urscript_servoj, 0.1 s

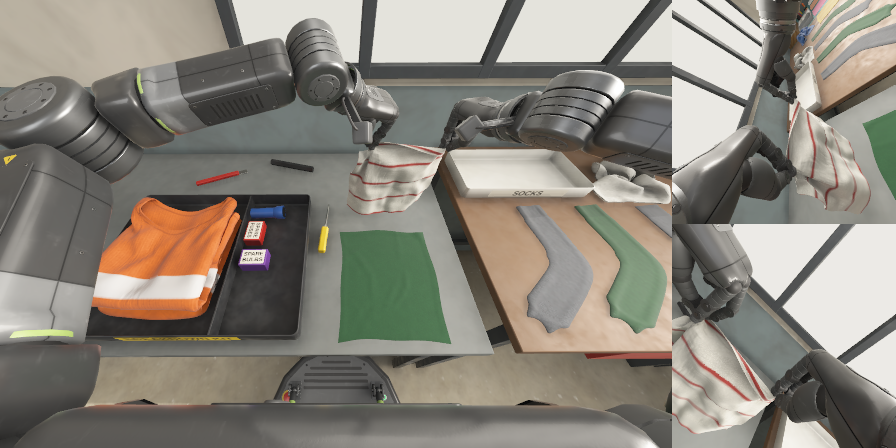R joints 119 65 -108 120 54 -55 59, 526 -247 275, 35 0 -94, 92 17 34, 0, tips 15 42 124, 26 49 126, 5 42 122, -10 43 56, -22 42 51. L joints 102 19 -85 94 73 -55 11, 526 -78 281, 34 0 -94, -39 91 -15, 0, tips 13 -43 123, 23 -43 123, 7 -50 125, -10 -43 56, -22 -42 51. Torso joints 279. Base. Head 0 50. Camera 94 -2 561, 60 0 -80, 0 -100 0
servoj([2.0782, 1.1285, -1.8820, 2.1012, 0.9385, -0.9581, 1.0322]) # right
rq_move(255) # right
set_thumb([0.015, 0.042, 0.124]) # right
set_index([0.026, 0.049, 0.126]) # right
set_middle([0.005, 0.042, 0.122]) # right
set_ring([-0.010, 0.043, 0.056]) # right
set_little([-0.022, 0.042, 0.051]) # right
servoj([1.7866, 0.3326, -1.4829, 1.6392, 1.2809, -0.9671, 0.1926]) # left
rq_move(255) # left
set_thumb([0.013, -0.043, 0.123]) # left
set_index([0.023, -0.043, 0.123]) # left
set_middle([0.007, -0.050, 0.125]) # left
set_ring([-0.010, -0.043, 0.056]) # left
set_little([-0.022, -0.042, 0.051]) # left
set_torso([0.279])
set_base([0.000, 0.000, 0.0000])
set_head([0.0017, 0.8742])

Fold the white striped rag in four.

servoj([2.0483, 1.1645, -1.8912, 2.1232, 0.8976, -0.9390, 1.0370]) # right
rq_move(253) # right
set_thumb([0.020, 0.074, 0.107]) # right
set_index([0.018, 0.031, 0.117]) # right
set_middle([0.004, 0.031, 0.115]) # right
set_ring([-0.010, 0.042, 0.056]) # right
set_little([-0.021, 0.041, 0.051]) # right
servoj([1.7649, 0.3184, -1.4973, 1.6537, 1.2377, -0.9561, 0.2303]) # left
set_thumb([0.019, -0.072, 0.107]) # left
set_index([0.018, -0.031, 0.117]) # left
set_middle([0.004, -0.034, 0.115]) # left
set_little([-0.021, -0.042, 0.052]) # left
set_base([0.000, 0.000, 0.0002])
